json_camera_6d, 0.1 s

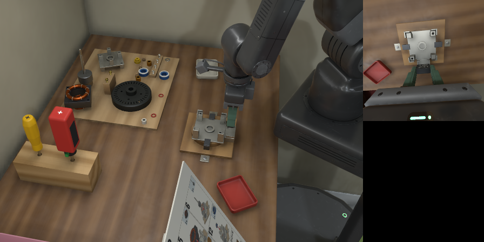R 132 -12 1079, -1 71 70, 17 -69 71, 35. Camera 1633, 1 -71 -70
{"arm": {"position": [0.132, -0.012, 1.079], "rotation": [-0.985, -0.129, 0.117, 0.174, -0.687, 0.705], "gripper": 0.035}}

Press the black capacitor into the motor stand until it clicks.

{"arm": {"position": [0.135, -0.001, 1.088], "rotation": [-0.984, -0.133, 0.121, 0.180, -0.689, 0.702], "gripper": 0.027}}
